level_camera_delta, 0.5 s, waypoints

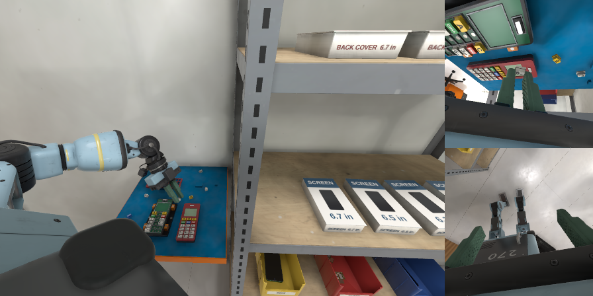R 224 190 -37, 0 100 -1, 78 0 -63, 110. L -160 486 454, 45 86 -24, 50 -1 87, 13. Base. Head 39 32. Camera 548, 0 52 85, 100 0 0

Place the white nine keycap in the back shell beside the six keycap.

R500500500501500500500 L462501414500611500497 B500500500 E498500
